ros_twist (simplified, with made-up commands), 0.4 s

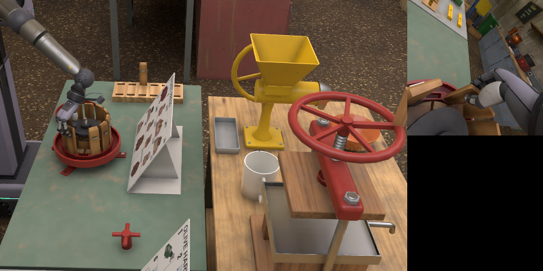R 384 -611 164, -1 -3 -100, -62 -78 3, 9, tips 12 26 105, 20 46 105, 5 49 104, -8 36 48. Base. Camera 756 -2003 1225, 6 79 -60, 100 -3 6

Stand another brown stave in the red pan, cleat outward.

twist: {linear: {x: 0.000, y: 0.000, z: 0.000}, angular: {x: 0.00, y: 0.00, z: 0.00}}
gripper: {position: 0.019}
thumb: {thumb_x: -0.002, thumb_y: -0.023, thumb_z: 0.003}
index: {index_x: 0.002, index_y: 0.022, index_z: 0.003}
middle: {middle_x: 0.001, middle_y: 0.018, middle_z: 0.003}
ring: {ring_x: 0.000, ring_y: 0.000, ring_z: 0.000}
cmd_vel: {linear: {x: 0.000, y: 0.000}, angular: {z: 0.000}}
